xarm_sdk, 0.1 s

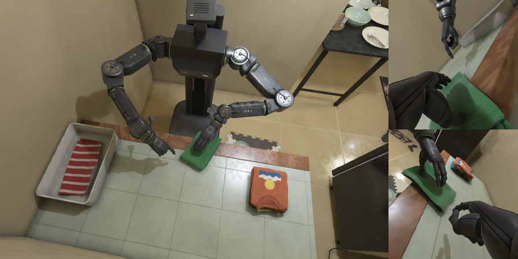R 581 -75 943, -1 -3 -100, 31 95 -3, 0, tips 28 66 79, 24 92 102, 4 34 54, -9 31 50, -19 31 46. L 483 98 895, 30 -17 -94, -81 47 -34, 72, tips 12 -15 104, 18 -98 100, 3 -101 103, -11 -99 99, -26 -92 83. Base. Camera 940 122 1909, -46 -7 -89, -18 98 2
right.set_servo_cartesian([581.3, -74.9, 943.0, -178.4, -0.2, 162.1])
right.set_gripper_position(0)
right.move_thumb(27.9, 65.8, 79.2)
right.move_index(24.1, 92.4, 101.9)
right.move_middle(4.5, 33.7, 54.0)
right.move_ring(-8.5, 31.4, 49.7)
right.move_little(-18.8, 31.2, 45.6)
left.set_servo_cartesian([482.5, 97.9, 894.6, -160.0, 0.0, -120.0])
left.set_gripper_position(764)
left.move_thumb(12.0, -14.7, 103.8)
left.move_index(18.4, -98.3, 99.8)
left.move_middle(3.5, -101.1, 103.0)
left.move_ring(-11.4, -99.3, 98.9)
left.move_little(-25.6, -91.6, 83.3)
base.move(0.0, 0.0, 0.0)

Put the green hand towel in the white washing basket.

right.set_servo_cartesian([581.8, -74.9, 942.6, -178.4, -0.2, 162.1])
right.move_thumb(27.5, 66.3, 79.5)
right.move_index(24.0, 91.9, 101.9)
right.move_middle(4.4, 33.7, 54.0)
right.move_ring(-8.6, 31.5, 49.6)
right.move_little(-18.6, 31.2, 45.6)
left.set_servo_cartesian([482.9, 97.8, 893.7, -160.0, -0.1, -119.9])
left.set_gripper_position(797)
left.move_thumb(12.7, -11.4, 104.1)
left.move_index(18.3, -97.8, 100.4)
left.move_middle(3.5, -101.3, 102.9)
left.move_ring(-11.4, -99.4, 98.8)
left.move_little(-25.8, -91.5, 83.0)
base.move(-1.0, 0.0, 0.0)
